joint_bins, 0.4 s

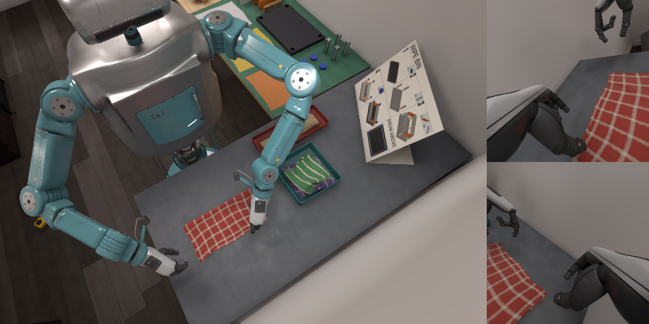R joints 34 47 -39 101 58 -51 25, 510 -204 884, -5 35 -94, 97 26 4, 18, tips 15 24 125, 15 70 125, 6 44 74. L joints 93 26 -125 92 44 -24 75, 518 64 847, -7 -14 -99, -87 50 -1, 40, tips 15 -9 124, 15 -85 125, 6 -44 74. Torso joints 334. Base. Camera 719 -42 1781, -40 19 -90, 52 86 -5

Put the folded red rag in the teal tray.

121 157 144 132 200 135 72 50 128 128 128 128 128 128 128 128 128 146 112 108 129 156 151 85 140 128 136 128 128 119 128 128 128 128 127 128 128 128
